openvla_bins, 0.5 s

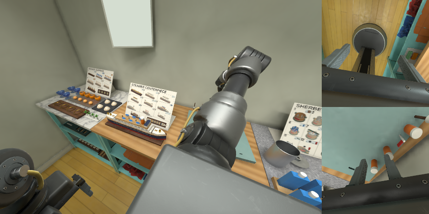R 448 30 826, 13 77 62, -45 -52 73, 39. L -228 266 252, 0 81 58, 45 -52 73, 110. Base. Head -63 35. Camera 631, 0 -81 -58

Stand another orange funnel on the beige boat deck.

181 126 140 129 128 125 92 128 128 128 128 128 128 255 128 128 128 128 128
